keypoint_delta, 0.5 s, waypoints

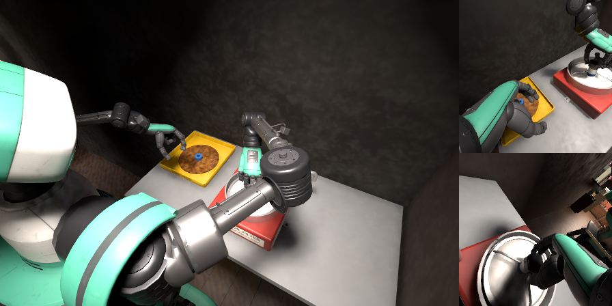R 72 648 524, 0 100 0, -9 0 -100, 40, tips 15 19 125, 24 74 126, 6 74 126, -10 40 65, -21 40 59. L -214 598 641, 30 91 -29, -69 0 -72, 51, tips 15 -14 125, 23 -80 126, 7 -80 125, -10 -40 66, -21 -39 60. Base. Camera 804, -2 69 72, 100 2 0

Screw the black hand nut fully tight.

R500500497529500467472501535t503537488i498479495m499480492r500500494l501501496 L500500501498500496504501503t500500500i500500500m500500500r500500500l500500500 B500500500
